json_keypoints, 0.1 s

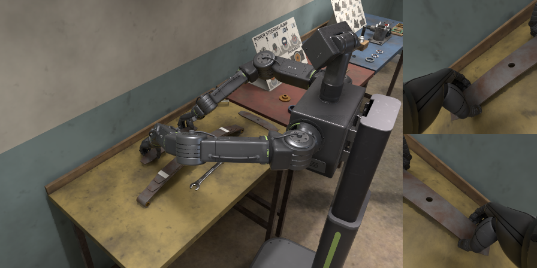R 630 -22 30, 1 10 -99, 99 -14 0, 37, tips 13 13 105, 17 63 105, 3 63 105, -11 65 102, -23 60 92. L 659 175 31, -1 -10 -99, -99 15 0, 37, tips 13 -14 104, 17 -64 105, 3 -64 105, -10 -66 102, -23 -60 92. Base. Camera -122 1065 1038, 42 -67 -61, -85 -53 1
{"right": {"points": [628.9, -34.1, 149.4, 602.1, -17.8, 30.1, 658.9, -25.6, 30.1], "thumb": [12.8, 13.3, 104.6], "index": [16.8, 63.3, 104.9], "middle": [3.3, 63.1, 105.1], "ring": [-10.7, 65.3, 101.9], "little": [-23.1, 59.9, 91.9]}, "left": {"points": [660.7, 187.7, 150.0, 630.8, 179.3, 30.6, 687.3, 170.9, 30.7], "thumb": [12.7, -13.9, 104.5], "index": [17.0, -63.8, 105.1], "middle": [2.9, -63.5, 105.3], "ring": [-10.0, -66.3, 101.6], "little": [-23.2, -60.5, 91.7]}, "base": [0.0, 0.0, 0.000]}

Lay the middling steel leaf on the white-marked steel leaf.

{"right": {"points": [602.5, -29.6, 186.7, 583.3, -14.0, 67.4, 625.3, -20.0, 67.4], "thumb": [15.9, 47.4, 93.5], "index": [16.6, 45.8, 100.4], "middle": [3.3, 54.2, 102.1], "ring": [-9.9, 60.0, 101.6], "little": [-23.1, 57.9, 91.9]}, "left": {"points": [634.9, 192.9, 187.9, 612.1, 182.8, 68.6, 654.0, 176.8, 68.6], "thumb": [15.9, -47.6, 93.3], "index": [16.7, -45.2, 100.4], "middle": [3.2, -53.9, 102.4], "ring": [-10.2, -61.6, 101.2], "little": [-23.3, -60.5, 91.8]}, "base": [-0.1, 0.0, 0.000]}
